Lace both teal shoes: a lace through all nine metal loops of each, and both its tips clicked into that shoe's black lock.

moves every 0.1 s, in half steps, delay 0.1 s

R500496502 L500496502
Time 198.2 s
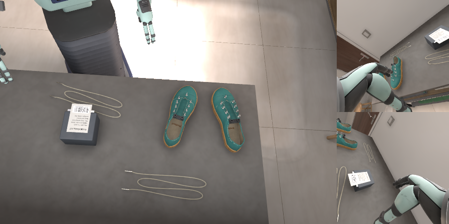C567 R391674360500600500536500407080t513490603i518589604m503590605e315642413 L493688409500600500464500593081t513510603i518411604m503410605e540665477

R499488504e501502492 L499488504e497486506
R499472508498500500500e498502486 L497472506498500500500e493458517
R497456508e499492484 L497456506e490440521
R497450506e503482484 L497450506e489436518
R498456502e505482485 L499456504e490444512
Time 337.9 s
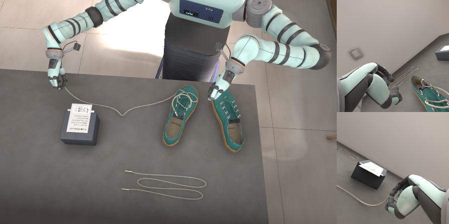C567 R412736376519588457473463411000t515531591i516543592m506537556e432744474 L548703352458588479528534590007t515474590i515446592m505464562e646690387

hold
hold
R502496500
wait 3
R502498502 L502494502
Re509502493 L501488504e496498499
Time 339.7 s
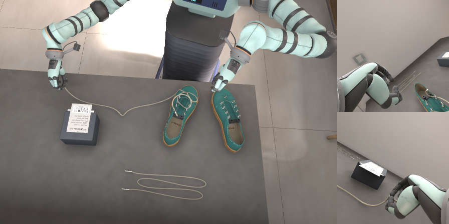C567 R412736375520588457473462411000t515531591i516543592m506537556e441733475 L548686353458588479528534590007t515474590i515446592m505464562e645675392

Re523466498 L502458500e496466510
Re521464497 L502458502e496466510
R502496502e519462497 L502458502e494466509
Re519462495 L502462500e496468510
Re519462495 L502464500e496470510
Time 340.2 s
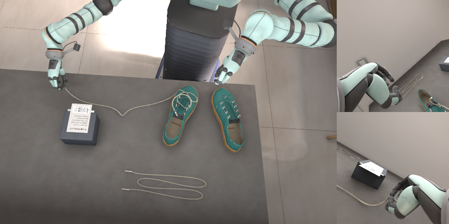C567 R412736375520588457473462411000t515531591i516543592m506537556e445725475 L548676353458588479528534590007t515474590i515446592m505464562e645666394

Re517462495 L502468500e495472507
R502496502e513466494 L502470500e495478507
Re511472494 L500476500e495484503
R502494500e507478495 L500480502e495488503
Re505484495 L502484500
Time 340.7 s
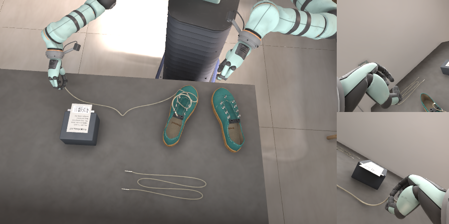C567 R412736376520588457473463411000t515531591i516543592m506537556e450715475 L548668353458588479528534590007t515474590i515446592m505464562e644658397

R502494502
hold
hold
hold
hold
R519490505500502500500
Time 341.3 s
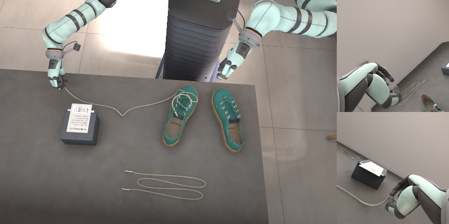C567 R412736375519588457473463411000t515531591i516543592m506537556e450714475 L548667352458588479528534590007t515474590i515446592m505464562e644657397

R539488507
R561484510500502498500
R575480513500502498500
R585478514500502498500 L502496502
R589480515500502498500e533530520
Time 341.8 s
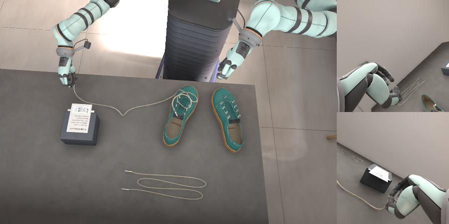C567 R426733378519588457471463412000t515531591i516543592m506537556e454722482 L548666352458588479528534590007t515474590i515446592m505464562e644657397

R589480515500502498500e536528512
R589478513501502496500t501504498i501496498m500500499e535526508
R587480513501502496500e536526504
R585480514500502498500
R585480514502502498500
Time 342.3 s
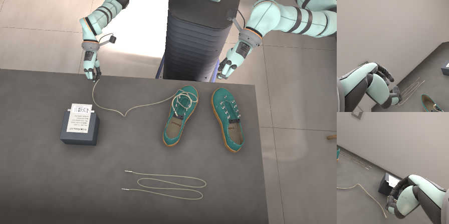C567 R448729381519588457467464412000t515531590i516543592m506537556e462729485 L548667352458588479528534590007t515474590i515446592m505464562e644657397

R579480513502502498500
R561484510500502498500
R545488508498500498500
R535486508488494500500i500497498
R531484511477488502500t500503498
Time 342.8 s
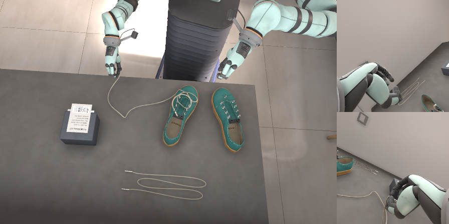C567 R468724384520587456466464413000t515531591i516543592m506537556e472734487 L548666352458588479528534590007t515474590i515446592m505464562e643657397

R530480513471484501500m500500501
R532478516467484501500
R532478514465484502500
R534480514465484502500 L501498504500502502500
R534480514467482503500 L500502512495510507500
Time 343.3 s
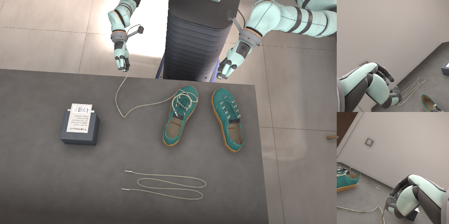C567 R477719386526572436478440423000t515531590i516543592m506537556e474737498 L548666353458588479528534590007t515474590i515446592m505464562e644657397

R533480512467482503500t501504498m500500499 L501506520488520512500
R534480512465482500500 L500510526483524515500
R536480512465482500500 L499510528483526517500
R534480512465482502500 L499510528483526517500
R533480510465482502500 L499510528483526517500
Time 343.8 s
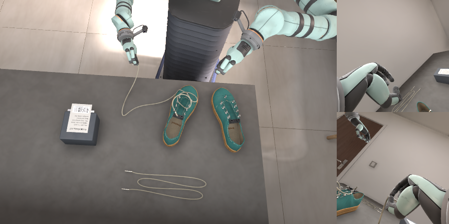C567 R487713389536550421491418444000t515531590i516543592m506537555e463732506 L547669358443579478539549577007t515474590i515446592m505464562e653667402

R531482509467484501500 L498510526483528517500
R529482511467484501500 L498510526483528517500
R530482513467484501500 L500510526485526518500
R533480512467482503500 L500510526485526518500
R535476510469478503500 L499512528483528517500
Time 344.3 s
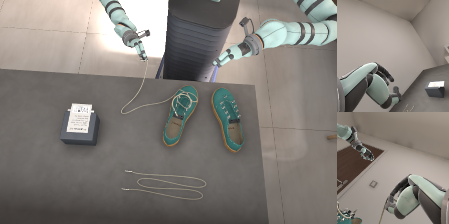C567 R495709391547525416499404471000t515531590i516543592m506537555e443714499 L546672365426566483547567557007t515474590i515446592m505464562e659675407

R535476510473476504500 L498512526483528517500
R535478510477472506500 L498510526485526518500
R533476510480468509500 L498508526485526518500
R533476510482468509500 L498508526483526517500
R533476508484468509500t500504499i501496498 L498510526483526517500
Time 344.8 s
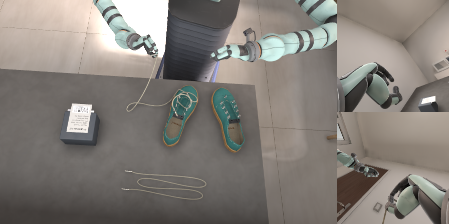C567 R505702394567510426509401495000t515531590i516543592m506537555e439706487 L545675372414551494546582533007t515474590i515446592m505464562e661674408

R533476508484468509500t500503499i501497498 L498510526483528517500
R533474508484468509500 L497510528483528515500
R535474508484468509500m500500501 L497510528485528516500
R535476508484468509500 L496508526485528518500
R533476508484468509500 L496508526483526517500
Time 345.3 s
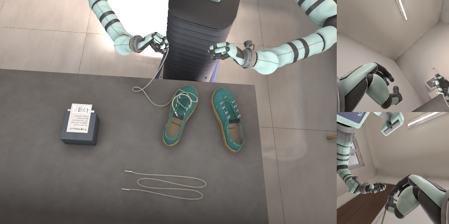C567 R515696397585507448516402514000t515532591i517543592m506537556e439698474 L544678379407537510537592507007t515474590i515446592m505464562e657675405

R534474506484468509500 L496510526483526515500
R535474508484468509500 L494508525483526515500
R535474508484468509500 L492506523483526515500
R535474508484468509500 L488506522483528515500
R535474508484468509500 L484504520485528518500
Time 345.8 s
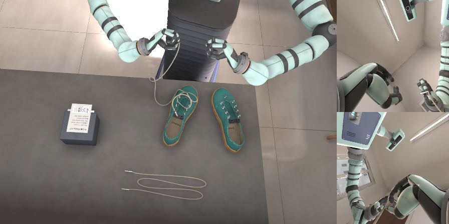C567 R524691399596508472517407532000t515532590i517542591m506537556e443693462 L543681385407526526523596486007t515474590i515446592m505464562e651679402

R533476508485472508500 L481502517485526518500
R529480507486476508500 L479502517483524515500
R517488505493486505500 L486500512490514509500
hold
hold
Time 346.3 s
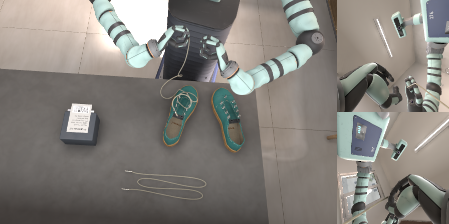C567 R532687400599513495514413546000t515532590i517542591m506537556e450688451 L538682390412518543505595470007t515474590i515446592m505464562e638684398

hold
hold
R500496502
hold
hold
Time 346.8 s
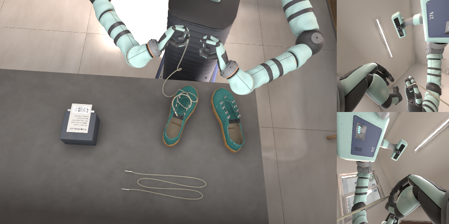C567 R532686401599513494514413546000t515532590i517542591m506537556e450688451 L538682390411518543505595471007t515474590i515446592m505464562e638684398

hold
L490498509491512507500
L479498515484524513500
L473500516483526517500
L473500516483526517500
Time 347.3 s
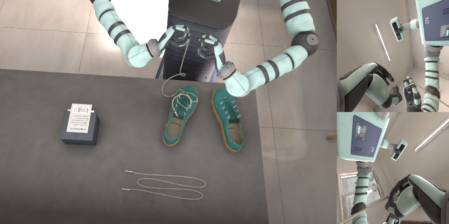C567 R532686401599513494514413546000t515532591i517542591m506537556e450688451 L536682392416516551495593463007t515474590i515446592m505464562e628685396

L477498516483524515500
L479498515485522514500
L488498510493514507500
L497498506498504502500
L501496504
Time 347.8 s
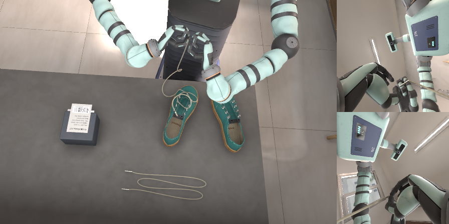C567 R532686401599513494514413546000t515532591i517542591m506537556e450688451 L531683394424513564478587456007t515474590i515446592m505464562e616686394

hold
hold
hold
hold
R499498504
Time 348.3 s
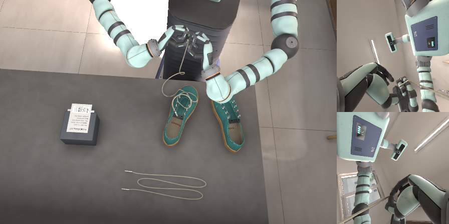C567 R532686401599513494514413546000t515531591i517542591m506537556e450688451 L531683395425513564477587455007t515474590i515446592m505464562e616686394

hold
hold
hold
hold
hold
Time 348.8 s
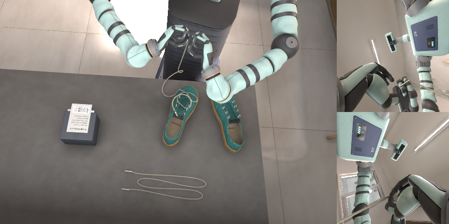C567 R532686401599513494514413546000t515531591i517542591m506537556e450688451 L531683395424513564477587455007t515474590i515446592m505464562e616686394

hold
L498500512498502500500
L492506521498504500500
L488506522
L489502518t500498500i501503500
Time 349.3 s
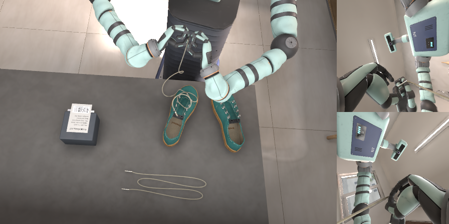C567 R532686401599513494514413546000t515531591i517543591m506537556e450688451 L529684397426514565477586455007t515474590i515446592m505464562e615687394

L494498511498500498500t500496500i501505500
L499498506499498496500i501505500
Li500505500
L502496502t500503500i500505500
Li501505500
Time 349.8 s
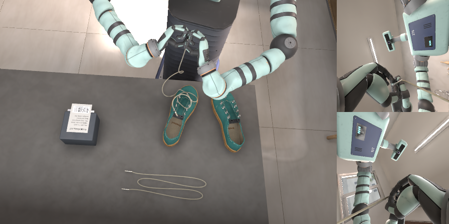C567 R532686401599513494514413546000t515531591i517543592m506537556e450688451 L528684399425516565479587455000t515471591i516452592m505464562e615686394

Lt500500499i500501499
Lt500495499i500503498m500500499
Lt501492497i501505496m500500497
Lt500500501i500501500m499500500
Lt500499500i500501500
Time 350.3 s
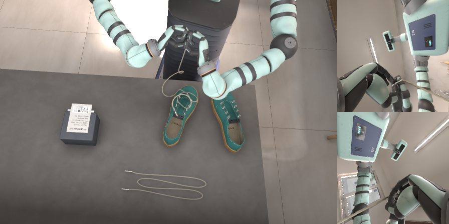C567 R532686401599513494514413546000t515531591i517543592m506537556e450688451 L528684399425516565479587455000t515470590i516457590m506463561e615686394

Rt500502499i500498499m500500501 Lt500496498i500504498m500500499
R502496502498498498500t500501500i500499500m500500501 Lt500493496i501506496m500500497
Rt500499500i500501500m500500499 Lt501493497i501505497
R502498502498498498500t500498500m500500499 Lt501493497i501506497m500500497
R500498502t500498500i500503500 Lt501495498i501505498
